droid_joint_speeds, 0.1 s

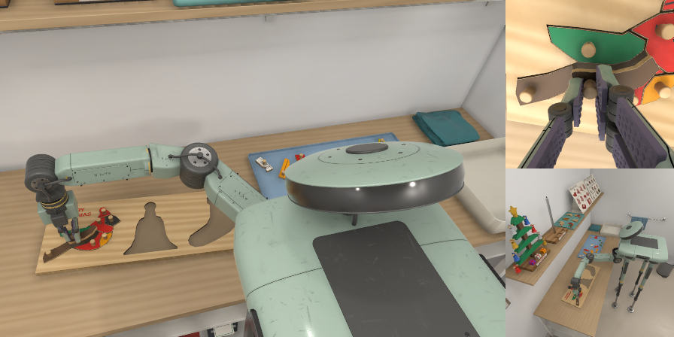R joints -29 105 -92 64 -75 95 87, 525 561 59, 0 0 -100, 11 -99 0, 11. Torso joints 505. Base. Camera -183 288 976, 66 -22 -72, -26 -96 6

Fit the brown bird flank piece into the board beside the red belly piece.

[0.01, -0.03, -0.02, 0.03, -0.02, -0.04, 0.06, 0.94, 0.000, 0.000, 0.000, 0.00]
